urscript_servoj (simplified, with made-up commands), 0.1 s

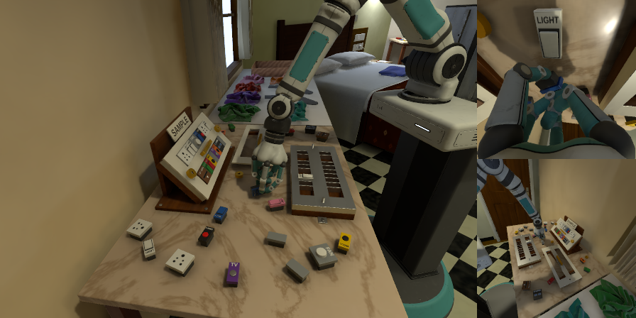R joints -3 39 111 35 18 -130, 614 71 815, 25 19 -95, -19 97 14, 24, tips 0 -29 147, -20 7 91, 8 13 147, -10 14 147, 14 4 117. Torso joints 669. Base. Camera 779 684 1294, -13 -85 -51, -98 17 -5
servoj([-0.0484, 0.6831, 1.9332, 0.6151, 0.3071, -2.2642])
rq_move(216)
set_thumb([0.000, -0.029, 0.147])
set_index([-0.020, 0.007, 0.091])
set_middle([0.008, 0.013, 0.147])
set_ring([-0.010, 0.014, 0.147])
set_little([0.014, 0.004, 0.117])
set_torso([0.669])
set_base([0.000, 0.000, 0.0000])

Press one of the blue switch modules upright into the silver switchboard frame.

servoj([-0.0478, 0.6984, 1.9291, 0.6355, 0.2985, -2.2877])
rq_move(240)
set_thumb([0.000, -0.017, 0.144])
set_index([-0.020, 0.007, 0.093])
set_middle([0.009, 0.010, 0.146])
set_ring([-0.007, 0.010, 0.146])
set_little([0.018, 0.005, 0.112])
